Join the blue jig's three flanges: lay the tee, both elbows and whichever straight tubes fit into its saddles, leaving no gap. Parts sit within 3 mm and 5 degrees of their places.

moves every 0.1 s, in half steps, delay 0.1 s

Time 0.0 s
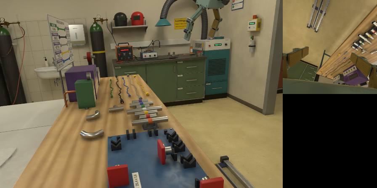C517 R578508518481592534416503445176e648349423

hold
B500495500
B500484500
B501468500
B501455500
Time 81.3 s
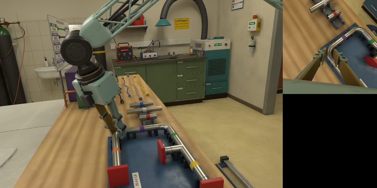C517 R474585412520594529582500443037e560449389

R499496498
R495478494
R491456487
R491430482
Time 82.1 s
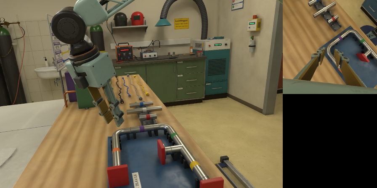C517 R472567408520594529582500443042e565443387

R535412494
R543414497
R545418500
R540434500
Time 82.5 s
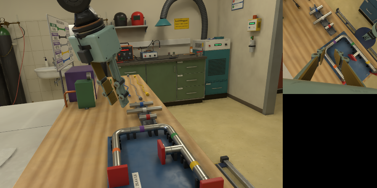C517 R479549407519594529582501443042e574431386

R530452501
R516476501
hold
hold
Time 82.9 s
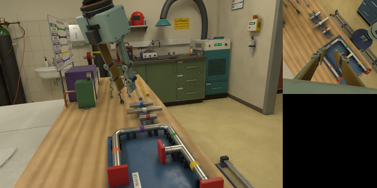C517 R486538407519594529582501443042e582423387

hold
hold
hold
hold
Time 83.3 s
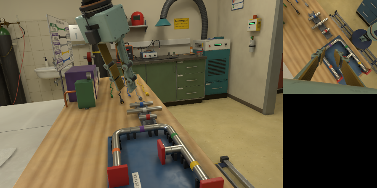C517 R485538407520594529582500443042e581424387

hold
hold
hold
hold
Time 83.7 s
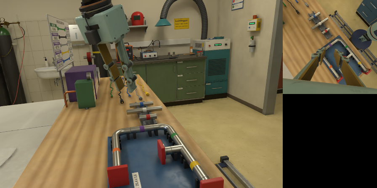C517 R485538407520594529582500443042e581424387

hold
hold
hold
hold
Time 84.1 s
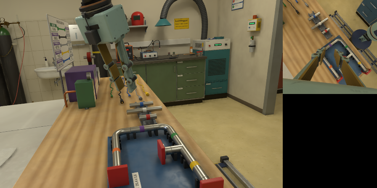C517 R485538407520594529582500443042e581424387

done
